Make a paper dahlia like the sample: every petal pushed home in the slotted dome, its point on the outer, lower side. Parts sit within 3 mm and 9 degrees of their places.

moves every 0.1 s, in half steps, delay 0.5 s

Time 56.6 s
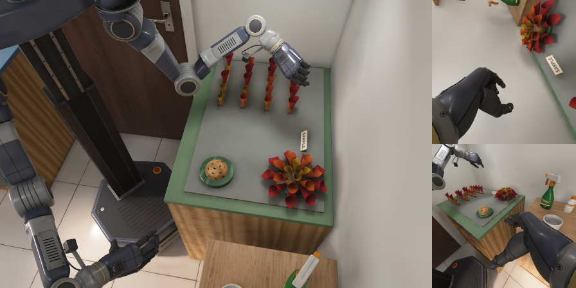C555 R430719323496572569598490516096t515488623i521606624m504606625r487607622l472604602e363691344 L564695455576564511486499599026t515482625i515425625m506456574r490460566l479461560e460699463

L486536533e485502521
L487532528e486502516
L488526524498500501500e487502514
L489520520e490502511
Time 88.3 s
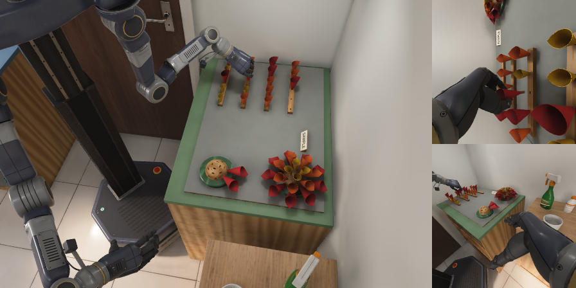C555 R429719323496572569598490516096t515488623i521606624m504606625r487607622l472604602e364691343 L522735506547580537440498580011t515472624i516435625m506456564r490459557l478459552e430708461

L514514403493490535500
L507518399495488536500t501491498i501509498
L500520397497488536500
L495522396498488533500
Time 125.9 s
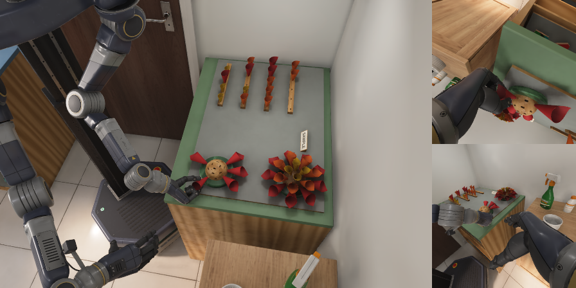C555 R429719323496572570598490516096t515488623i521606624m504606625r487607622l472604602e363691344 L472750382578527556482424562007t516469624i515438625m507455563r490457556l478458551e383687424

Lt500494499i501506499
Lt500498500i500502500
Lt500501500i500499500
Lt500502500i500498500
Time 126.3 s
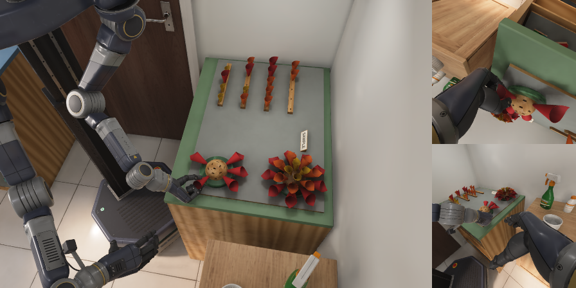C555 R429719323496572570598490516096t515488623i521606624m504606625r487607622l472604602e363690344 L473751383578528556483424562007t516469624i515438625m507455563r490457556l478458551e383688425

Lt500504500i500497500
Lt500504500i500496500
Lt500509500i500490500m500502503r500500503l501502502
Lt500508500m500501506r500501504l501503503
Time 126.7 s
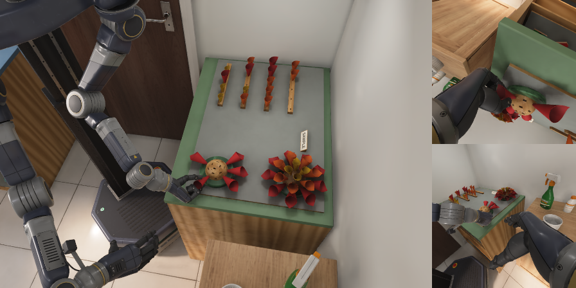C555 R429719323496572570598490516096t515488623i521606624m504606625r487607622l472604602e363691344 L473751383578527556483424562008t516469624i515437625m507455563r490457556l478458551e383688425

Lm499499507r500502507l500502505
Lm499500506r500501504
Lt500502500i500499500m500500505r500500504l500500502
Lm500501504r500500502l501500502
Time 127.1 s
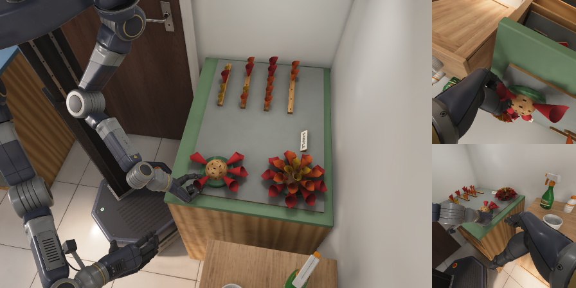C555 R429719323496572570598490516096t515488623i521606624m504606625r487607622l472604602e363691344 L473751384578527556483424562014t516474624i515433625m507455563r490457556l478458551e383688425

Lr500500502
Lr500500502l501500502e495488487
Ll500500502e490478478
Lr500501501e490478476
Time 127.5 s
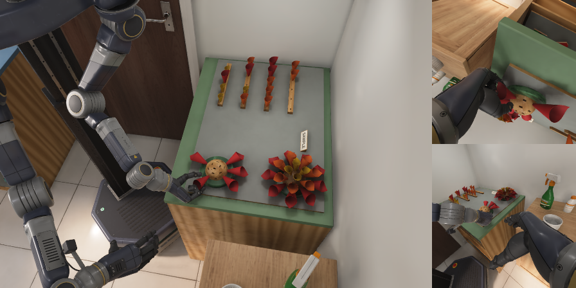C555 R429719323496572570598490516096t515488623i521606624m504606625r487607622l472604602e363690344 L473751384578527556483424562025t516481624i515425625m506456571r490459562l478461556e383688425

L490498494r500501501
L478494487
L466492480
L459490478
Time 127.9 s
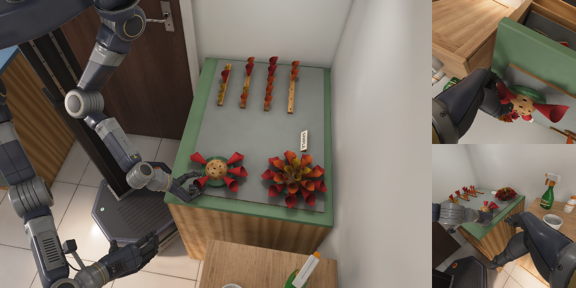C555 R429719323496572570598490516096t515488623i521606624m504606625r487607622l472604602e363691344 L473750384578528556483424562026t515482624i515425625m506457574r490459565l479461559e382685423

L457486485
L460484498
L470480520
L482476542
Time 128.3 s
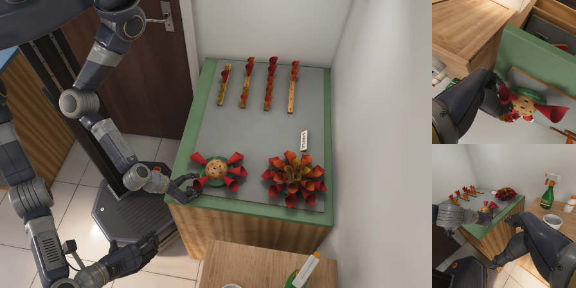C555 R429719323496572570598490516096t515488623i521606624m504606625r487607622l472604602e363691344 L470750381578528556483424562026t515482624i515425625m506457574r490460566l478461559e380683421

L500472564496496499500
L516470583494492500500
L530470591493488498500
L539472593493486498500
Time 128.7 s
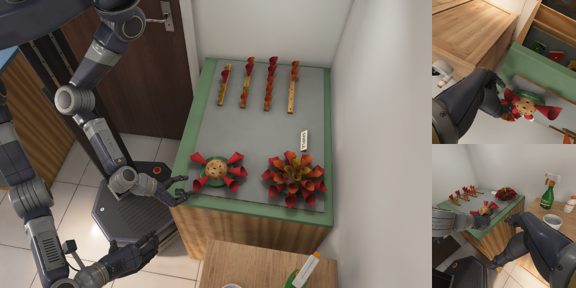C555 R429719322496572570598490516096t515488623i521606624m504606625r487607622l472604602e363691344 L460746380579528555483424562026t515482624i515425625m506457574r490460566l478461559e376681424

L547474593491486496500e488490516
L551476592491486496500e489484497
L555478591491486496500e497490488
L559480590491488496500e510510497
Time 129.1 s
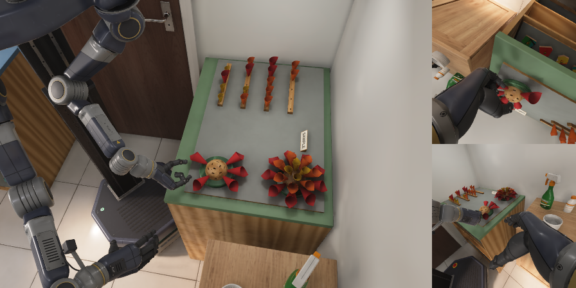C555 R429719323496572570598490516096t515488623i521606624m504606625r487607622l472604602e364691343 L463740396576529558479427565026t515482624i515425625m506457574r490460566l478461559e369680434

L562480587489488497500e519524501
L562484587489488497500e526532504
L564486587489490497500e536544511
L566486586487490497500e545554523
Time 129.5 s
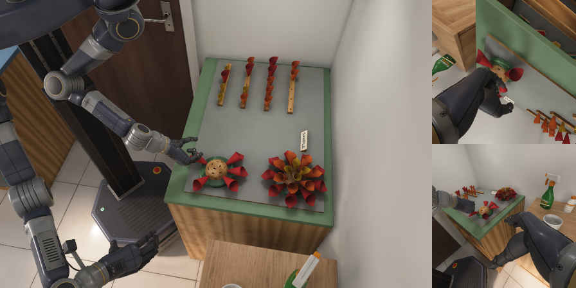C555 R429719323496572570598490516096t515488623i521606624m504606625r487607622l472604602e364691343 L472735414571531563471431567026t515482624i515425625m506457574r490460566l478461559e367677436

L566488584485492498500e554558531
L566490584485492498500e560558532
L567492582483492498500e568554530
L567494582481492499500e574550528
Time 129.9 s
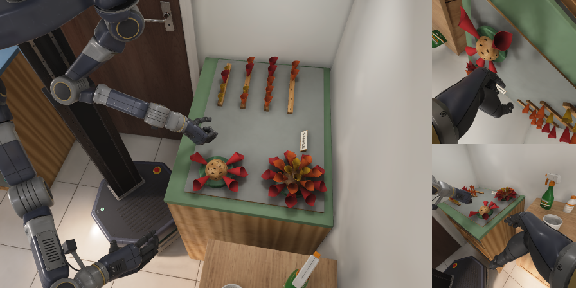C555 R429719323496572569598490516096t515488623i521606624m504606625r487607622l472604602e364691343 L487731435565535567462438569026t515482624i515425625m506457574r490460566l478461559e372684437

L567496582481492499500e579544525
L567496584479492499500e582540522
L566500584477494500500
L564502585477494500500
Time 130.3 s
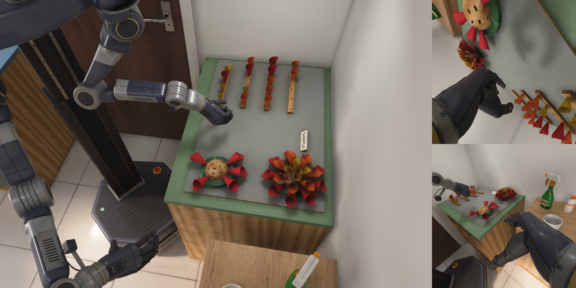C555 R429719323496572569598490516096t515488623i521606624m504606625r487607622l472604602e364691343 L500729452562540567457446572026t515482624i515425625m506457574r490460566l478461559e381694442

L564504587475494498500
L563506589473494499500
L559510590469494502500
L554512589468494502500
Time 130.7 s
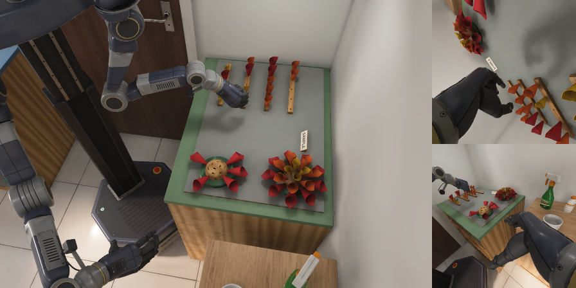C555 R429719323496572569598490516096t515488623i521606624m504606625r487607622l472604602e364691343 L515728470559550564452457577026t515482624i515425625m506457574r490460566l478461559e398703448

L548514587468494502500
L540516582468496502500
L531516572474496503500e560482557
L524518560480496501500
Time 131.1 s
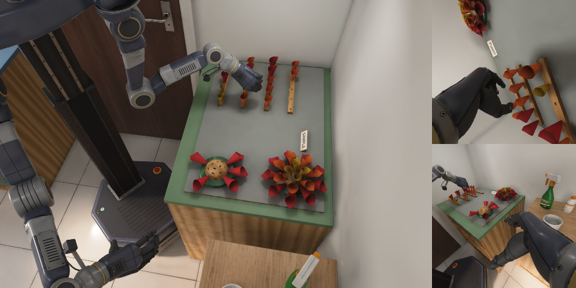C555 R429719323496572569598490516096t515488623i521606624m504606625r487607622l472604602e364691343 L530730489556561556449473582026t515482624i515425625m506457574r490460566l478461559e419708455

L518520543486498502500
L514520529
L513522519498500501500
L514524513
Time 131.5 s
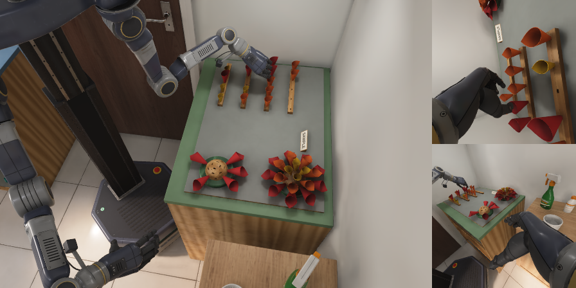C555 R430719323496572569598490516096t515488623i521606624m504606625r487607622l472604602e364691343 L540734507553574541446492584026t515482624i515425625m506457574r490460566l478461559e438707466

L513520509
L508516508
L503508505
L501504502
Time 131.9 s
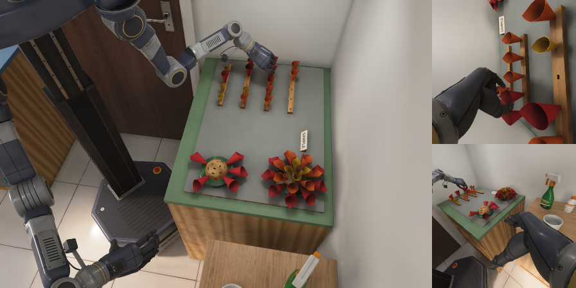C555 R430719323496572569598490516096t515488623i521606624m504606625r487607622l472604602e364691343 L544739515552578535445499584026t515482624i515425625m506457574r490460566l478461559e446703475

hold
hold
L498498501
hold
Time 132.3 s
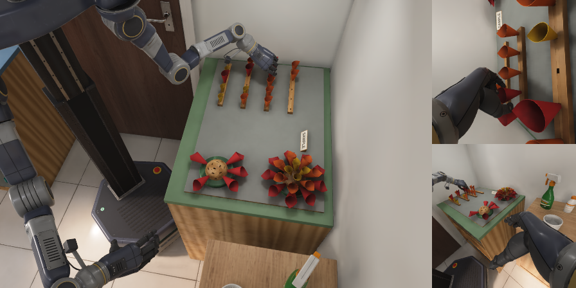C555 R430719323496572569598490516096t515488623i521606624m504606625r487607622l472604602e364691343 L547743517551579534445499584026t515482624i515425625m506457574r490460566l478461559e449701477

Lt500493500i500507500
L496496501t500489500i500512500
Lt499489500i500512500
Lt500491501i500506500
Lt500499500i500504499
Lt501495498i501508497m500500498r500500498l501499498
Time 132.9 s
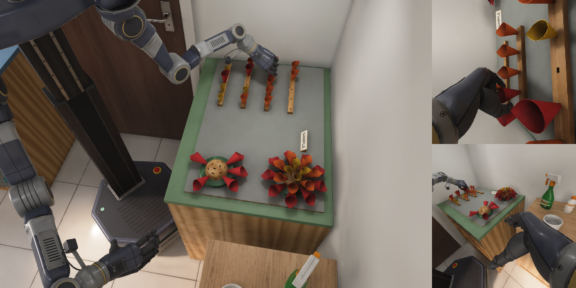C555 R430719323496572569598490516096t515488623i521606624m504606625r487607622l472604602e364691343 L548744518551578535445499584026t515482624i515425625m506457574r490460566l478461559e449701477

L498492501t501493497i501510497m500500497r500500497
L498478501t501489497i501511497m500500497l501499497
L499464498500498500500i501510498m500500497r500500497
L499452498501494504500m500500497r500500497l500500498
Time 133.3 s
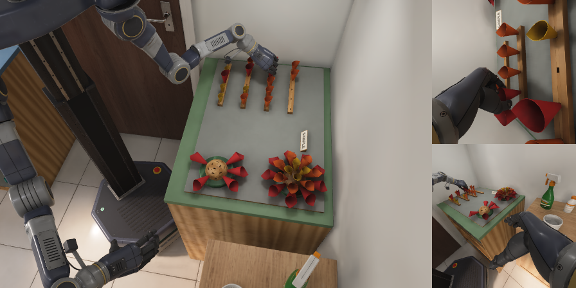C555 R430719323496572569598490516096t515488623i521606624m504606625r487607622l472604602e364691343 L548743518551578535445499584014t515474625i515432626m506457574r490460566l478461559e449701477

L500444494501488510500m500500497r500500497l500500498
L500444485500480516500
L500448477499476521500m500500497r500499497l500499498
L498454468498472523500
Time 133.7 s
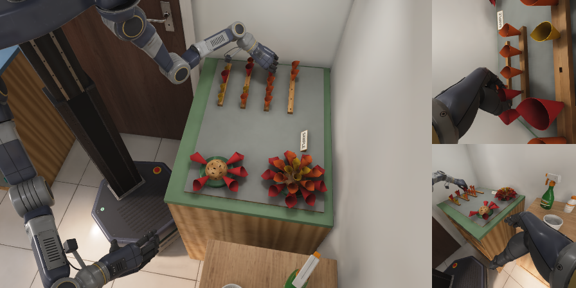C555 R430719323496572569598490516096t515488623i521606624m504606625r487607622l472604602e364691343 L548740518551578535445499584013t515474624i515435625m506456571r490460563l479460557e449701477

L495464458496470524500
L491474451495470522500m500500497r500499498l500499498
L485482444493470520500
L481492437491470521500
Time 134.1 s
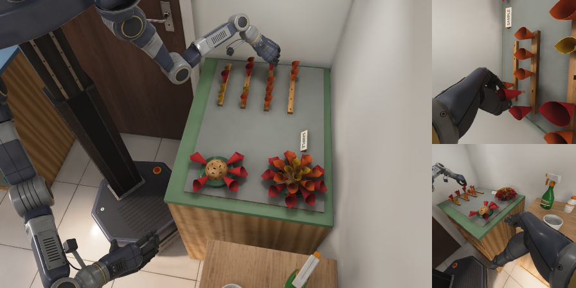C555 R430719323496572569598490516096t515488623i521606624m504606625r487607622l472604602e364691343 L548730515539583540436493577012t515473624i515436625m506456568r490460560l479460554e451701477

L478500431492472523500m500499499r500499499l500500499
L473506429489472521500
L470512427489470521500
L466516426487472522500
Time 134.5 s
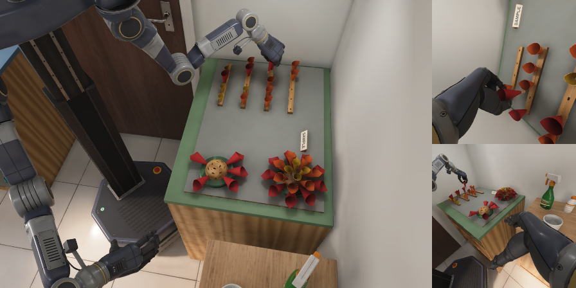C555 R430719323496572569598490516096t515488623i521606624m504606625r487607622l472604602e364691343 L545723504512589543422482559011t515472624i515437625m506456564r490458557l478458552e455700473

L464520427487472520500
L462522425487472520500
L460524426485474522500
L458526426485474522500
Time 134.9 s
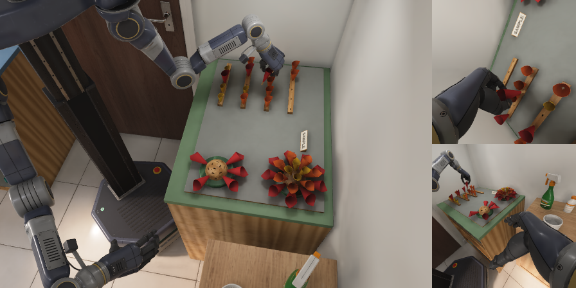C555 R430719323496572569598490516096t515488623i521606624m504606625r487607622l472604602e364691343 L540724490491592537415474545011t515472624i515437625m507455563r490458556l478458551e456700470

L456528429485472521500
L455526431483474521500
L456526433483474523500
L456526435485474522500
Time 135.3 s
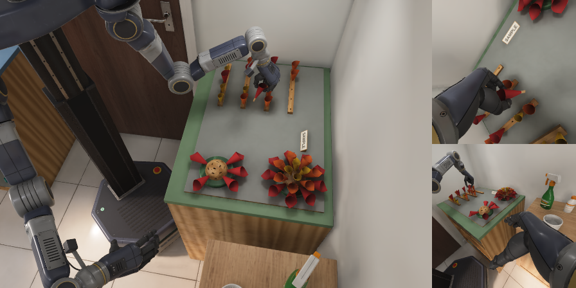C555 R430719323496572569598490516096t515488623i521606624m504606625r487607622l472604602e363691344 L532729473470592524412463530010t515472624i515437625m507455563r490458556l478458551e455701465

L455526437485474521500
L456526441483476521500
L457524445483476523500
L457522447485476522500
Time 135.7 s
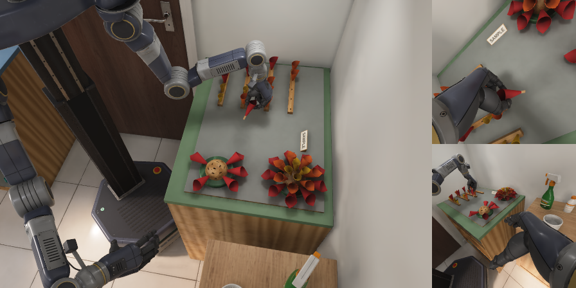C555 R430719323496572569598490516096t515488623i521606624m504606625r487607622l472604602e363691344 L520735454449586503415450516010t515471624i515437625m507455563r490458556l478458551e452703459

L458522451485478521500
L461520452486480518500
L464516458489484513500
L469514467492488510500
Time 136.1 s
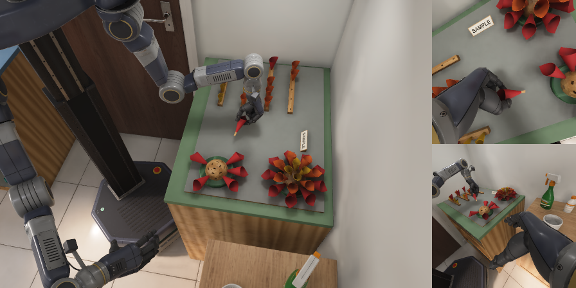C555 R429719323496572569598490516096t515488623i521606624m504606625r487607622l472604602e363691344 L510741440437576482422437507010t515471624i515437625m507455563r490458556l478458551e447705456

L476510473494492508500
L485506481
L491504488
L496502493
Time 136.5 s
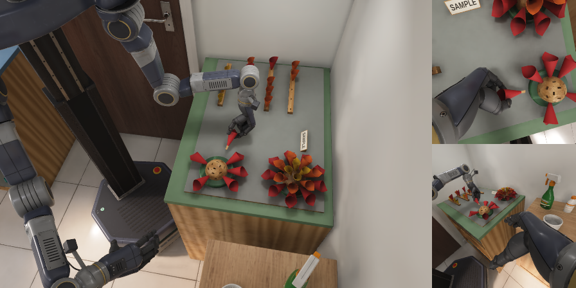C555 R430719323496572569598490516096t515488623i521606624m504606625r487607622l472604602e363691344 L503745430432565467430428503010t515471624i515438625m507455563r490458556l478458551e444706455

L497500497
hold
hold
hold
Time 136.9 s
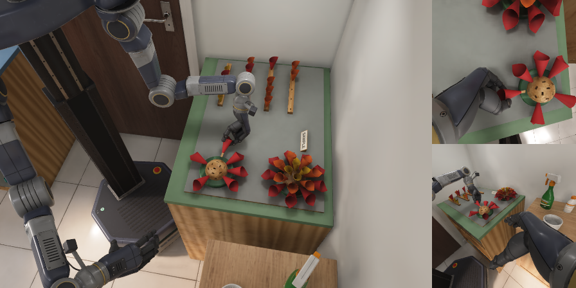C555 R429719323496572569598490516096t515488623i521606624m504606625r487607622l472604602e363691344 L498747424430560461434425503010t515471624i515438625m507455563r490458556l478458551e440707454

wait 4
L498498499
hold
hold
hold
L499502496498500501500
L500502494497500503500
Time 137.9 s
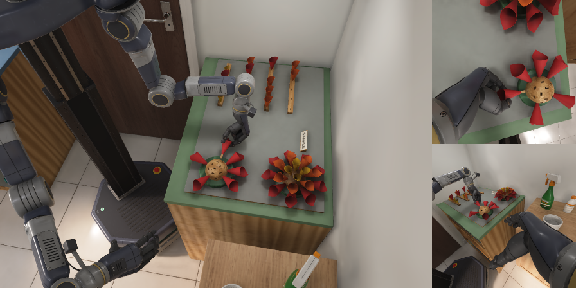C555 R429719323496572569598490516096t515488623i521606624m504606625r487607622l472604602e363691344 L498747423431561461433425503010t515471624i515438625m507455563r490458556l478458551e439707454

L498502494
L497502495
L497500495
L497500497
L498500499
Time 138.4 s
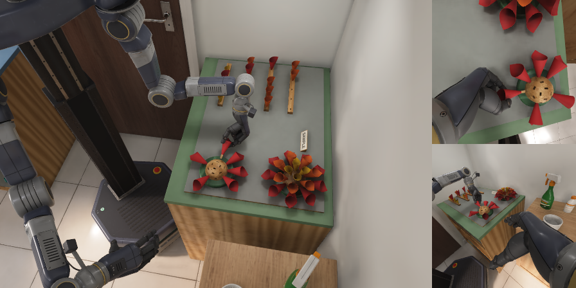C555 R429719323496572569598490516096t515488623i521606624m504606625r487607622l472604602e363691344 L498747423430560461434425503010t515471624i515438625m507455563r490458556l478458551e439707454

hold
L498498501
hold
hold
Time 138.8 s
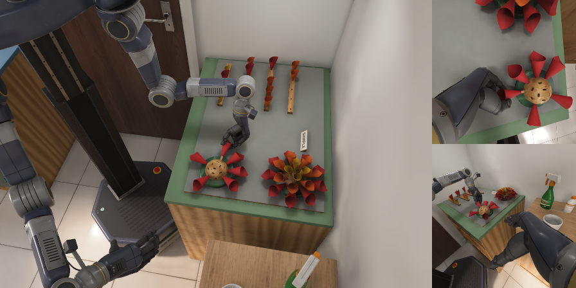C555 R430719323496572569598490516096t515488623i521606624m504606625r487607622l472604602e363691344 L498748421430559460435424504010t515471624i515438625m507455563r490458556l478458551e440707454

L498500499499500498500
L495500495499500496500
L494500493499502496500
L494502493
L494502493498500499500
L496502493
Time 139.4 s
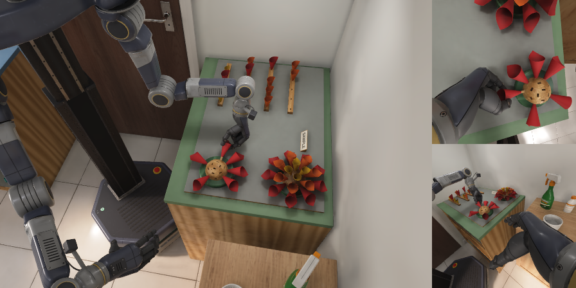C555 R429719323496572569598490516096t515488623i521606624m504606625r487607622l472604602e363691344 L498748421430559460434425504010t515471624i515438625m507455563r490458556l478458551e439707454

L497502495
L497500497
hold
hold
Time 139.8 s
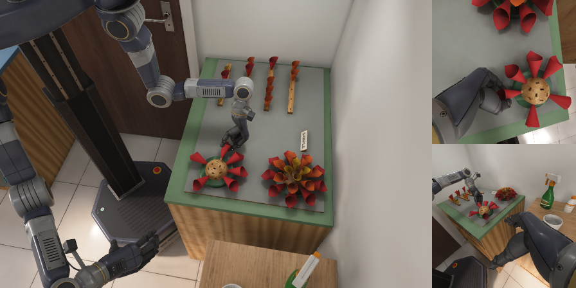C555 R429719323496572569598490516096t515488623i521606624m504606625r487607622l472604602e363691344 L497748419431560461433426505010t515471624i515438625m507455563r490458556l478458551e438707454

Lt501494499i501506499
Lt500498500i500502500
Lt500501500i500499500
Lt500502500i500498500
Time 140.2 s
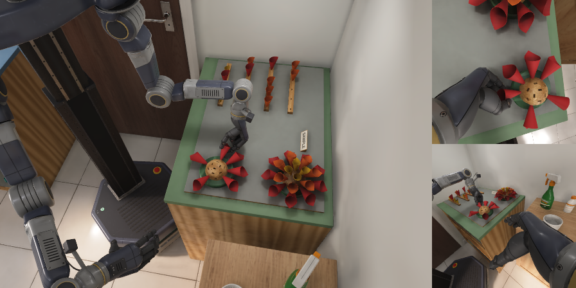C555 R429719323496572569598490516096t515488623i521606624m504606625r487607622l472604602e363691344 L496749418431560460433426505010t515471624i515438625m507455563r490458556l478458551e437707454

Lt500503500i500497500
Lt500504500i500496500
L498500501t500509500i500491500m500500502r500501502l501502504
Lt500507501i500492500m500500506r500502506l500501503
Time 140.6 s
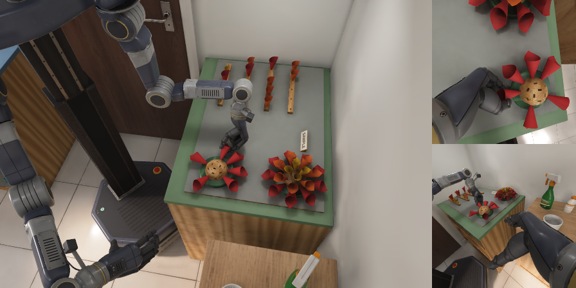C555 R429719323496572569598490516096t515488623i521606624m504606625r487607622l472604602e363691344 L497749418431560460433426505010t515472624i515437626m507455563r490458556l478458551e437707454

Li500494500r500500505l501502506
Lm500500506r500501503l500500503
Lm500501505r500500502l500500503
Lm500501505r500500502l500500502
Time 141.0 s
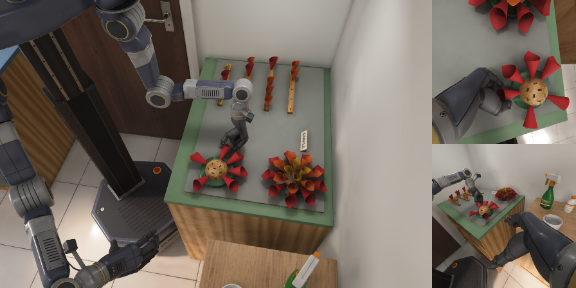C555 R429719323496572569598490516096t515488623i521606624m504606625r487607622l472604602e363691344 L496749418431560460433426505016t515475624i515433625m507455563r490458556l478458551e437707454

L500496500r500500502
L507488502r500500502
L518478504r500500502l501500501
L521476503
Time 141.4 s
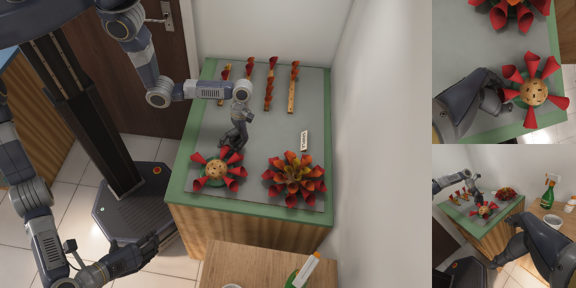C555 R429719323496572569598490516096t515488623i521606624m504606625r487607622l472604602e363691344 L496749418431560460433426505026t515482625i515425626m507456570r490459562l478460557e437707454

L521476503502500499500r500501501e528494503
L516480506503504497500
L512486513504508493500
L511488520505512486500
